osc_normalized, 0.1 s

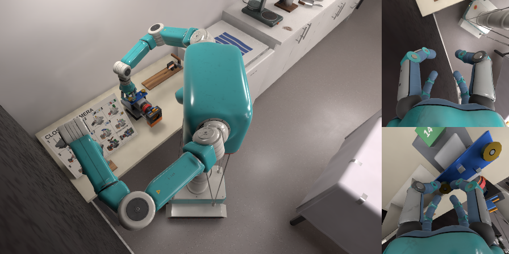R 435 -247 1000, -2 0 -100, -73 68 1, 30, tips 0 -21 123, 22 0 123, 0 22 123, -22 0 123. L 442 300 1261, 0 0 -100, -29 -96 0, 53, tips 0 33 123, 33 0 123, 0 -33 123, -33 0 123. Base. Camera 136 676 2064, -4 -56 -83, -100 1 4

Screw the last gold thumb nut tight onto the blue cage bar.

[0.000, 0.000, 0.000, 0.003, -0.004, 0.301, 0.53, 0.000, 0.000, 0.000, 0.000, 0.000, 0.000, 0.000, 0.000, 0.000, 0.000, 0.000, 0.000, 0.000, 0.000, 0.000, 0.000, 0.000, 0.000, 0.16, 0.000, 0.000, 0.000, 0.000, 0.000, 0.000, 0.000, 0.000, 0.000, 0.000, 0.000, 0.000, 0.000, 0.000, 0.000]
